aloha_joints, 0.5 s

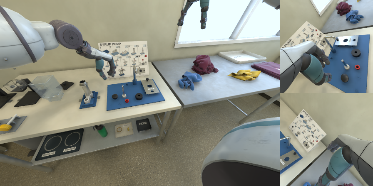R joints 40 100 20 97 98 -82 10, 600 -620 411, 0 0 -100, 100 0 0, 119, tips 21 -14 152, 30 130 154, 6 130 155. L joints 136 24 -101 97 99 -48 8, 724 -144 181, 0 1 -100, -42 91 1, 29, tips 22 -33 153, 34 -83 155, 9 -82 154. Torso joints 391. Base. Camera 220 -45 479, 62 -40 -68, -54 -84 0
[2.376, 0.418, -1.754, 1.689, 1.726, -0.837, 0.134, 0.24, 0.022, -0.033, 0.153, 0.034, -0.083, 0.155, 0.009, -0.082, 0.154, 0.694, 1.737, 0.357, 1.685, 1.702, -1.424, 0.172, 1.00, 0.021, -0.014, 0.152, 0.030, 0.130, 0.154, 0.006, 0.130, 0.155, 0.391, 0.000, 0.000, 0.000]

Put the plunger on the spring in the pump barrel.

[2.357, 0.323, -1.795, 1.734, 1.590, -0.772, 0.324, 0.25, 0.021, -0.033, 0.153, 0.034, -0.083, 0.155, 0.009, -0.083, 0.154, 0.694, 1.737, 0.357, 1.686, 1.702, -1.423, 0.173, 1.00, 0.021, -0.014, 0.152, 0.030, 0.130, 0.154, 0.006, 0.130, 0.155, 0.391, 0.000, 0.000, 0.000]
